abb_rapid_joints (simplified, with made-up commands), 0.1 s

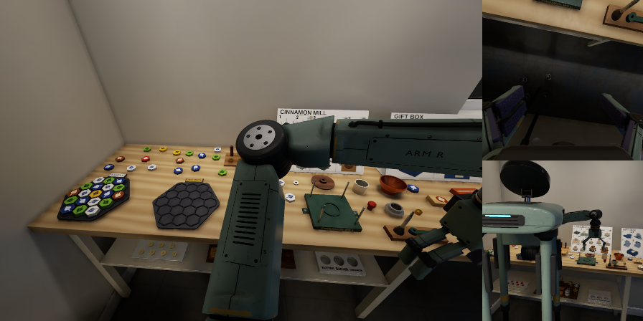R joints 9 111 71 108 -116 -100 -122, 387 -398 209, 0 0 -100, 0 -100 0, 120. Torso joints 618. Base. Head -6 34. Camera 243 -8 566, 82 -8 -56, -10 -100 0
MoveAbsJ [9.0,110.6,71.2,107.6,-115.7,-100.5,-122.4], v10, fine, tool0;
g_MoveTo 119.9;
Set_torso [618.2];
Set_base [0.0,0.0,0.0];
Set_head [-5.6,34.4];

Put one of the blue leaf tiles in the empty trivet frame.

MoveAbsJ [9.1,110.5,71.3,107.4,-115.6,-100.5,-122.3], v100, fine, tool0;
g_MoveTo 120.0;
Set_base [11.3,-15.9,0.4];
